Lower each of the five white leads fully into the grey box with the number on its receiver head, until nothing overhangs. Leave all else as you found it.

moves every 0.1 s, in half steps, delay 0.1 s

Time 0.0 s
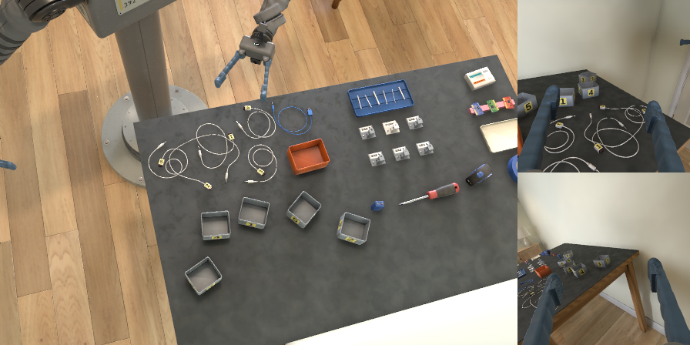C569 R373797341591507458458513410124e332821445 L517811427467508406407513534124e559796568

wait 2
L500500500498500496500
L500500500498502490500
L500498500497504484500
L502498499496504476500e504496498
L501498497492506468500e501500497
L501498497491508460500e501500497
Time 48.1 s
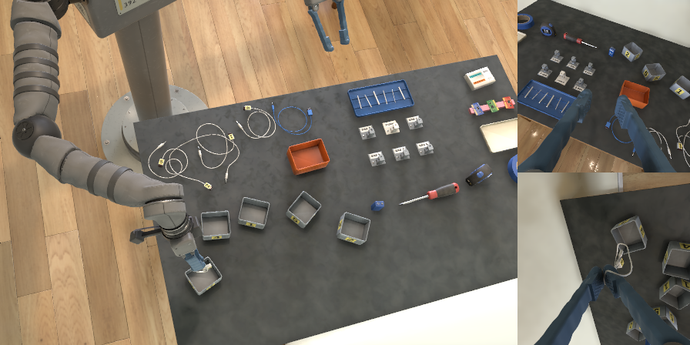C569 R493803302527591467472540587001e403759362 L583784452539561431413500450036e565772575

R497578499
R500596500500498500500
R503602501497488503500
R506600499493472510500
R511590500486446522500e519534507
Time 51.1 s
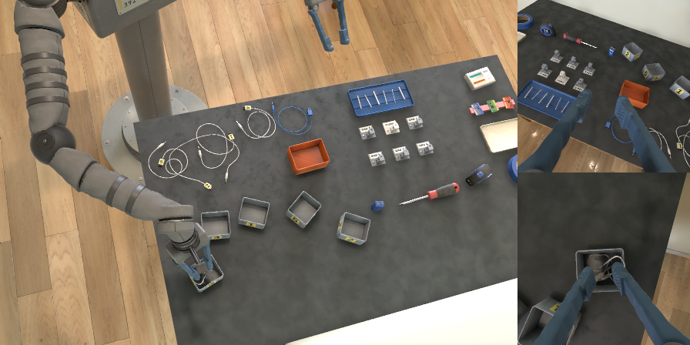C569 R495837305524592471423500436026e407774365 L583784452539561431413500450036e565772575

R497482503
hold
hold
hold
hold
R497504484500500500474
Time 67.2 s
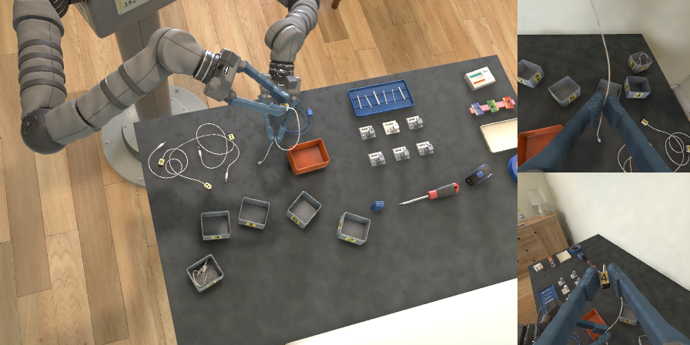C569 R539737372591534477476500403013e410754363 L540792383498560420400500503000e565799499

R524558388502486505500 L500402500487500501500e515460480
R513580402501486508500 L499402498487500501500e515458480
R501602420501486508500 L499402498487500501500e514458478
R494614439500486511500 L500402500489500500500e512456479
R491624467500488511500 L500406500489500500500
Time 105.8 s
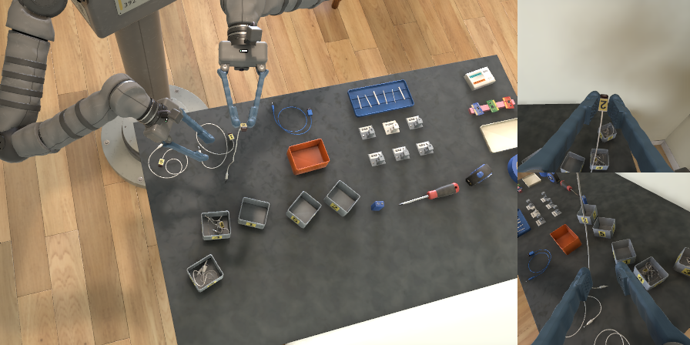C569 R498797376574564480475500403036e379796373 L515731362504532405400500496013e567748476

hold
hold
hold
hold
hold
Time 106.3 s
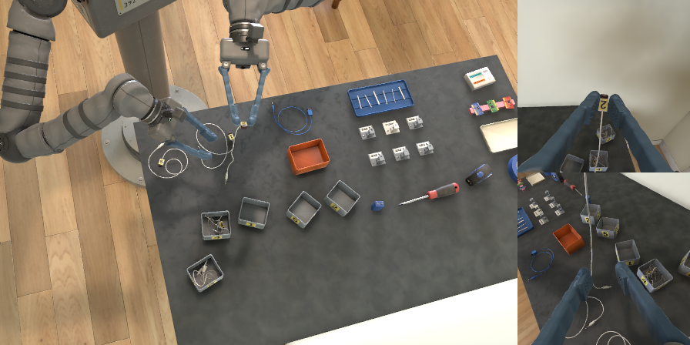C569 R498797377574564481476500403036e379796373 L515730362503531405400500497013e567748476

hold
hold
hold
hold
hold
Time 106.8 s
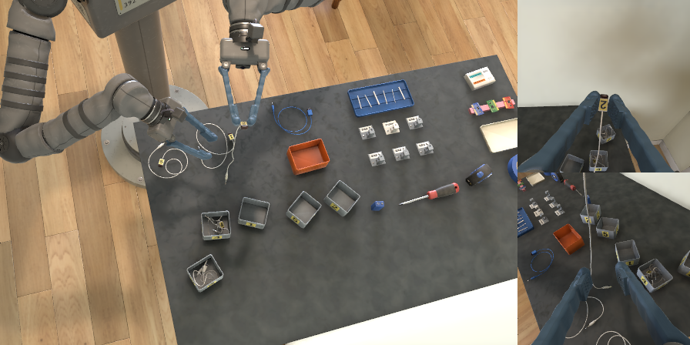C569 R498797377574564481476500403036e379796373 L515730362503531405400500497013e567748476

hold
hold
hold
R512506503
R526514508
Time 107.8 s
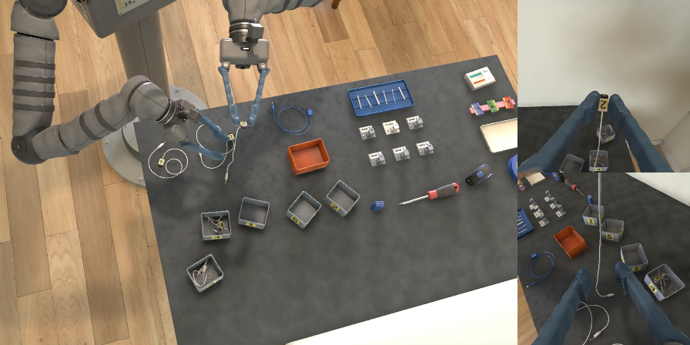C569 R510801378574565481476500403036e392800374 L515730362503531405400500497013e567748476

R531504497e530512508
hold
hold
hold
L503500501
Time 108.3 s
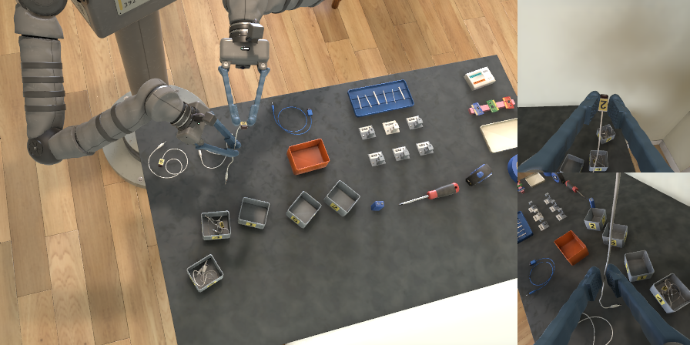C569 R515802378574564481476500403000e396801375 L515730362503531405400500497013e567748476

R500490500499500498500 L516504502500502500500
R500474500498500496500 L536508501502504499500
R500450500499500494500 L569518502504508500500
R500430500499500492500 L597526502506512499500e532534556
R502416499498500490500 L615540501507516501500
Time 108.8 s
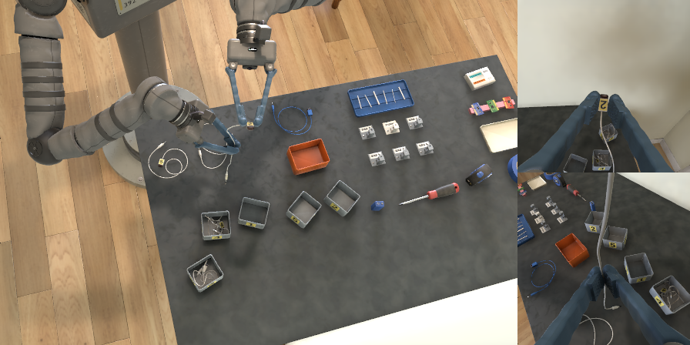C569 R515797378576563481476500403000e396799374 L522732362500533406400500500013e570750482

R502408499497500488500 L615554496507518501500
R500402500497500488500e518460481 L601576490509516500500
R500402500497500488500 L583598484509516500500
R500402500497500488500 L563614480510514498500
R500402500497500488500 L546624481510512498500
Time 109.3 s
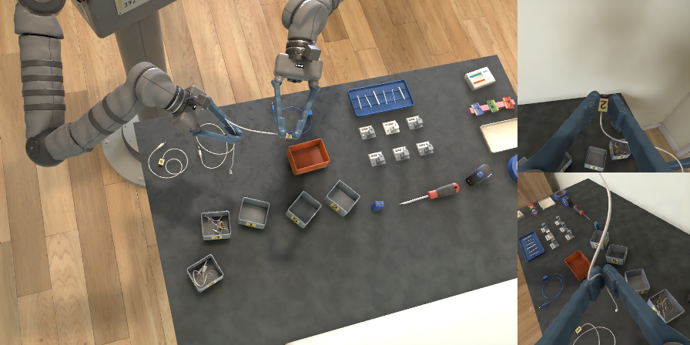C569 R515778378580556480475500403000e400790369 L544746361489539408401500512013e574761491

R500402500497500488500 L518628487510510498500
R500404500497500488500e519454485 L492632497510506498500
R500414500498500490500e519460489 L466632507512504497500
R500428500499500492500 L449630514512502497500
R500452500499500494500 L436624523513500499500
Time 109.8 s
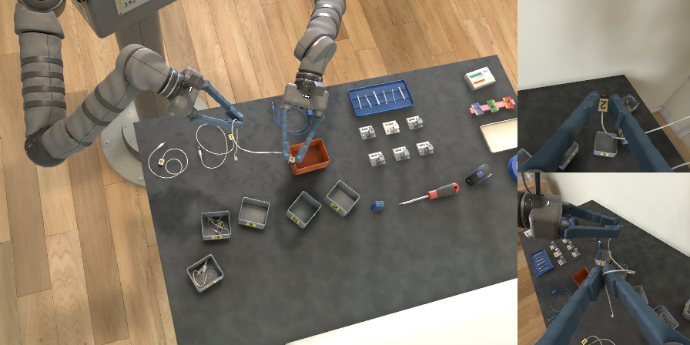C569 R515758378585549478475500403000e403780366 L545773359485546412402500518013e573773493

R502472499 L429620532513500499500
R501486502 L423616539513500499500
L422612542510500498500
L426602540510502498500e483558512
R500500500 L435588536508500499523
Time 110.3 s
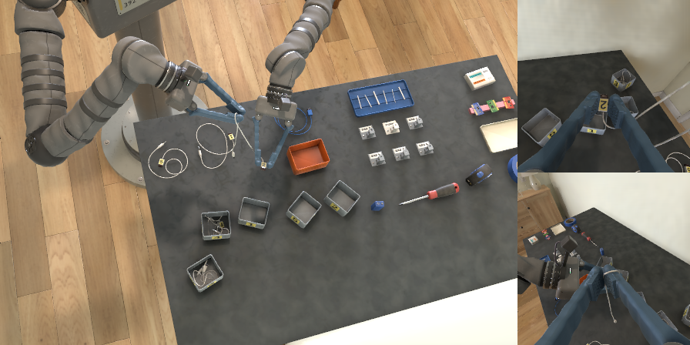C569 R516753378586547478475500403000e404778365 L531796365485552416402500517013e571782495

L452566526506500499500
L471550518
L487536510
L497528508
L500512520
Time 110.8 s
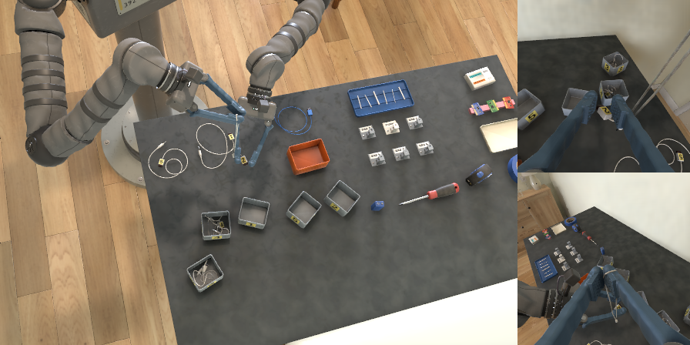C569 R516754378585547479475501403000e404779366 L521807371485555418402499517036e569789497

L498506540503500497514
L495492571
L491478592
L487452592502502495500
L484426577505502496500
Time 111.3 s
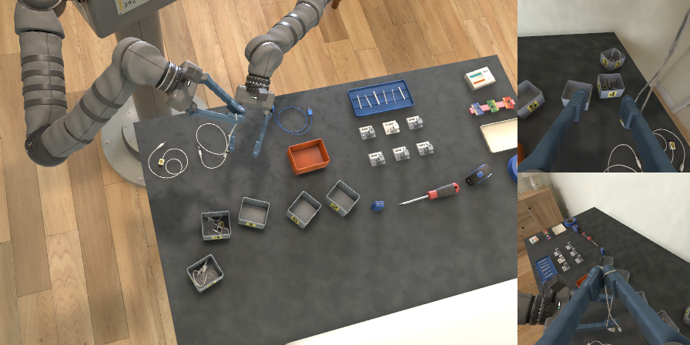C569 R516753378586547479475501403000e404779366 L520804382485556418401498517050e573786506

L484406551505502496500
L484398532505502496500
L488416517
L491440509504500498500
hold
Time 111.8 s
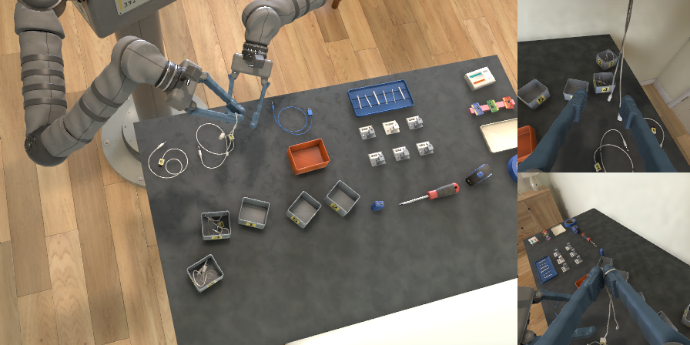C569 R516752378586547478475500403000e404778365 L517787391486558420402500517050e576775505

L498486501
hold
hold
hold
hold
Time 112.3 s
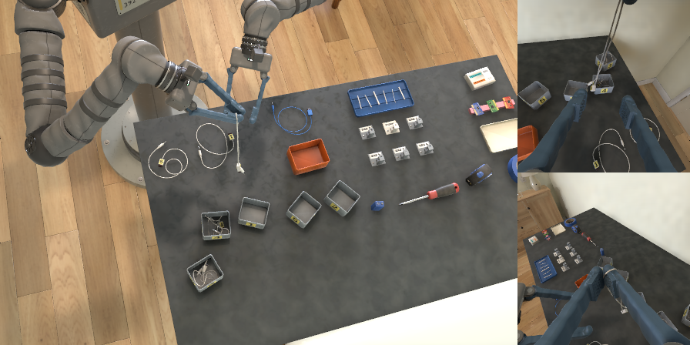C569 R516753378586547478475500403000e404778365 L516784392486559420401500517050e577772504

hold
hold
hold
hold
hold
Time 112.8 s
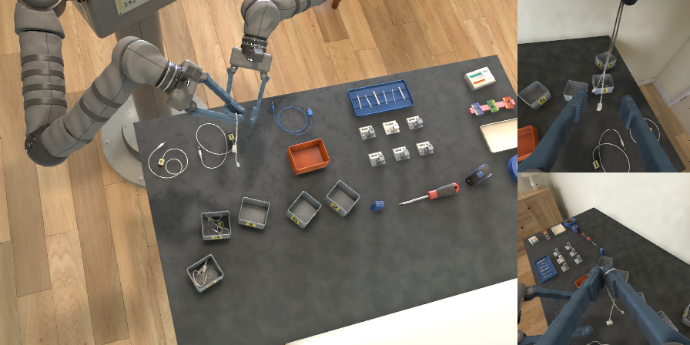C569 R516753378586547478475500403000e404778366 L516783392486559420401500517050e577772504

hold
hold
hold
hold
hold
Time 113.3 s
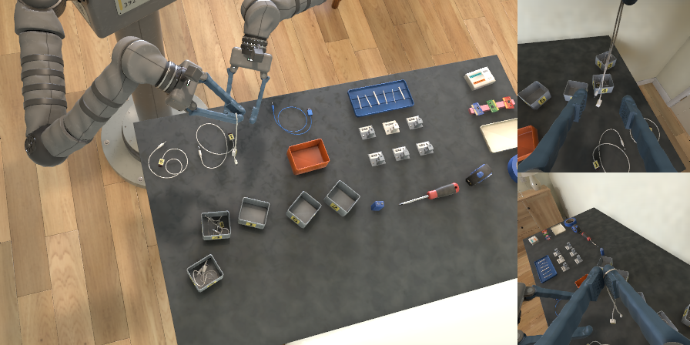C569 R516753378586547478475500403000e404778366 L516784392486559420402500517050e577772504

hold
hold
hold
hold
hold
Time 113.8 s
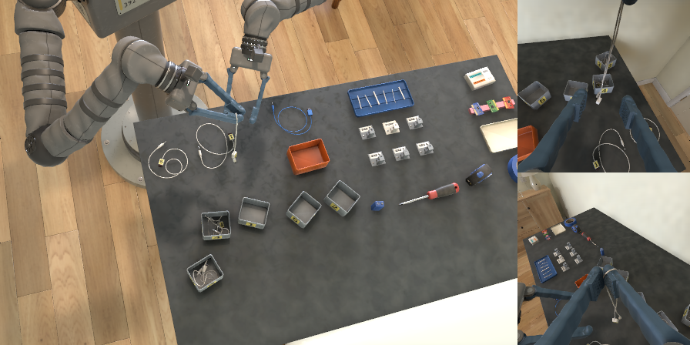C569 R516753378586547478475500403000e404778366 L516784392486559420401500517050e577772504

hold
hold
hold
hold
hold
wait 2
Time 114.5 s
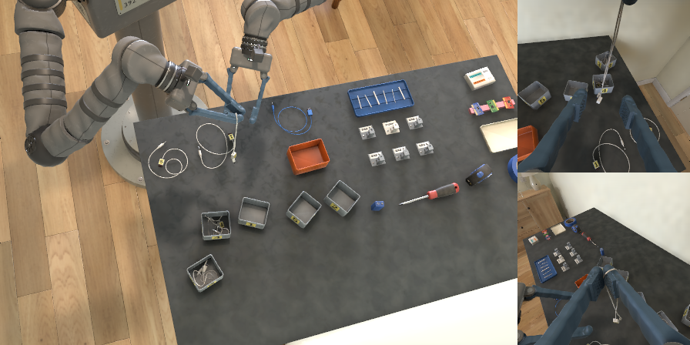C569 R516753378586547478475500403000e404778366 L516784392486559420401500517050e577772504

hold
hold
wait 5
L499502487502500499496
L496504471
L492510444506502499500e481504443
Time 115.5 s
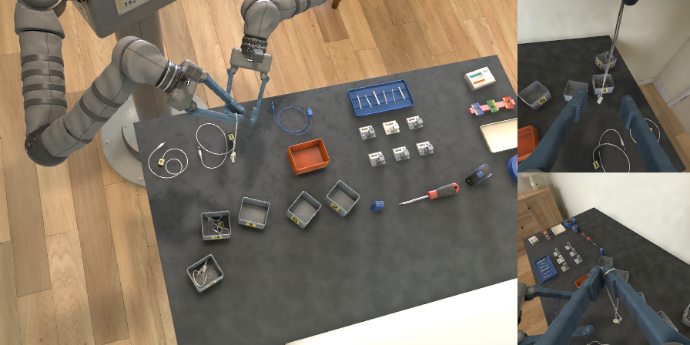C569 R516753378586547478475500403000e404778365 L516784391486559421401500517050e577772503

L491514427508500499500
L490514424510500498500
L491510432508500499460
L493506455506500499460
L497504475502500499470
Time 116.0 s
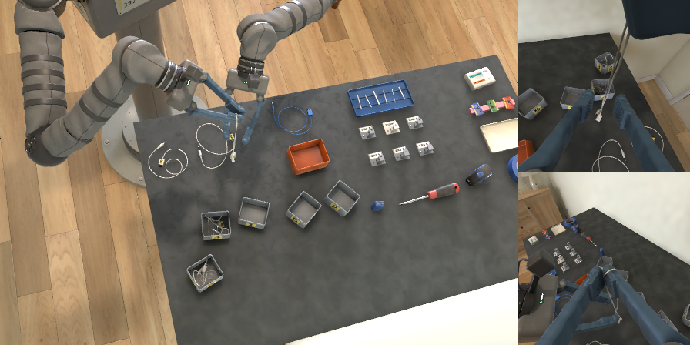C569 R516753378586547478475500403000e404778365 L514786376486564425402500518004e571771488

hold
hold
hold
R500502496
R495512480 L500500500495500502500
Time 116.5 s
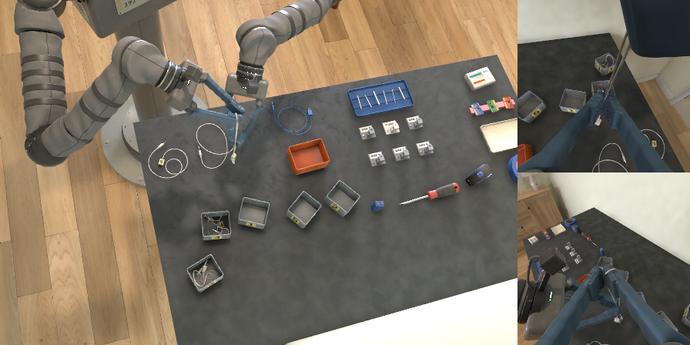C569 R516753378586547478475500403000e404778365 L514786375487564424402500518000e571771487

R493524459 L500500500488500503500
R486542430 L499500498480500505500
R480556408e448554515 L499498498471500504500
R477574396e442564522 L501498497466500507500
R478590402e443568528 L499496498463500506500
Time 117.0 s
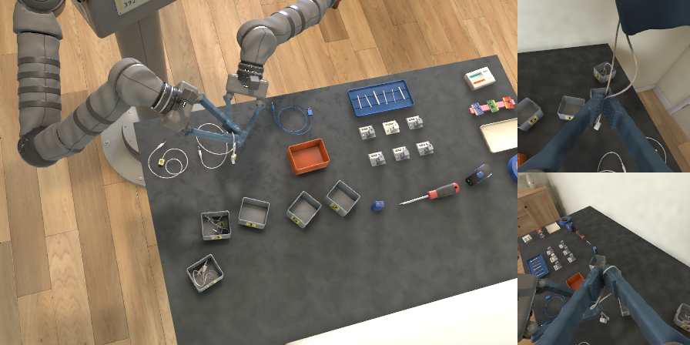C569 R513761363586547479476500403000e396787368 L514786375485552416402500518000e571780493

R481606419e445572534 L500496500463500506500
R485618437e450574540 L500496500463500506500
R490628463e457576546 L500498500464500508500
R497632488e465576549 L500498500468500506500
R506632517e474576554 L500498500474500505500
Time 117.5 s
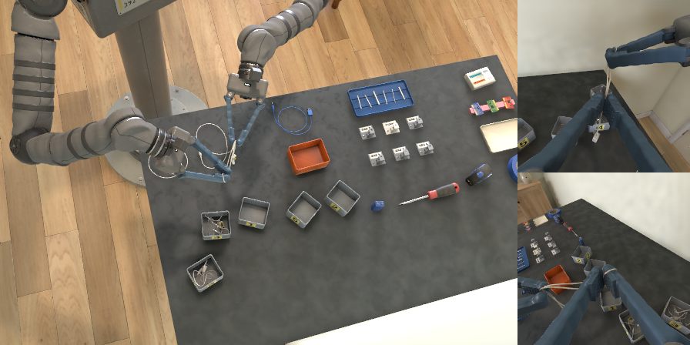C569 R510786351586547479476500403000e385802376 L514786375483529406402500518000e568794502

R511626543e483576558 L498498501482500504500
R517614567e494576560
R518602579e502572563
R521584585e511564559
R518570579497502503528e515554552
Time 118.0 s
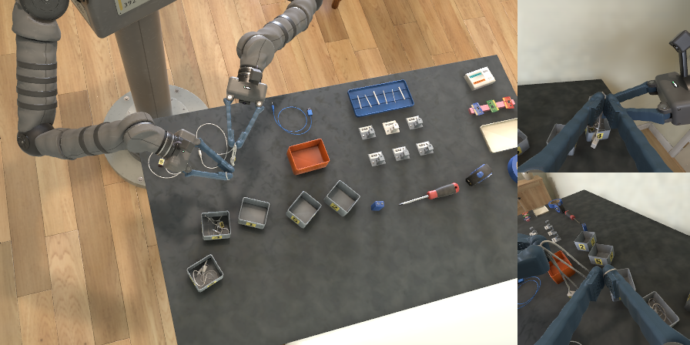C569 R513806365587545479476501403000e384817388 L514788374483523404402499518000e566800504

R514556560e513538538
R509546535e509524525
R504542518e507514515
hold
hold
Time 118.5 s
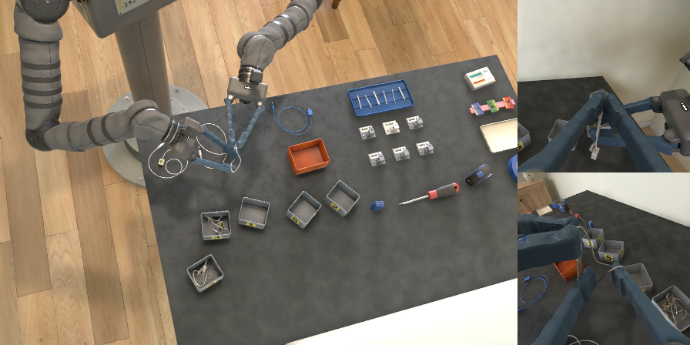C569 R515813373586546479475501403028e385822393 L514785375483521404402500518000e566799505

hold
hold
hold
hold
hold
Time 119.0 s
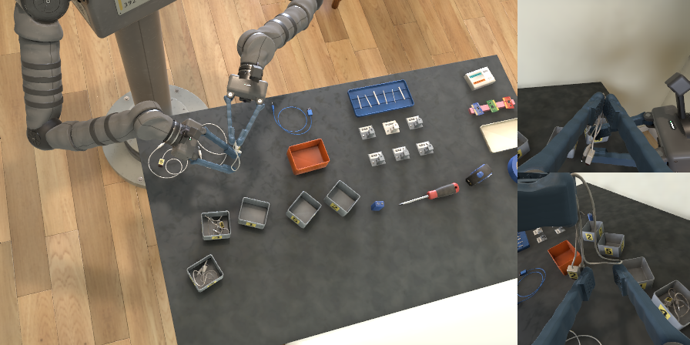C569 R515814373586547478475500403028e386822393 L514785375482521404402500518000e566799505

hold
hold
hold
hold
hold
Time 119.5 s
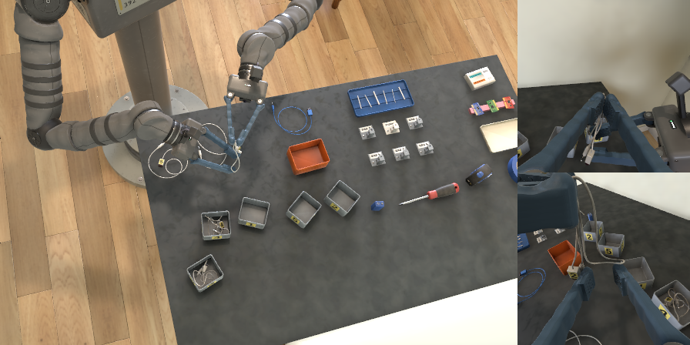C569 R515813373586547478475500403028e386822393 L514785375482521404402500518000e566799505

hold
hold
hold
hold
hold
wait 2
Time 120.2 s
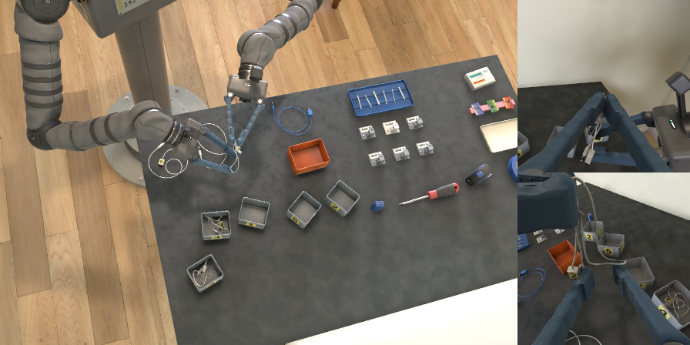C569 R515813373586547478475500403028e386822393 L514785375482521404402500518000e566799505

R495492502
R486480504
R468462508
R449448510501500502508 L502500499500498500500
R425440508501502502500e447468476 L510502498504494505500
R407438498501506502500e430460477 L523504496508490512500
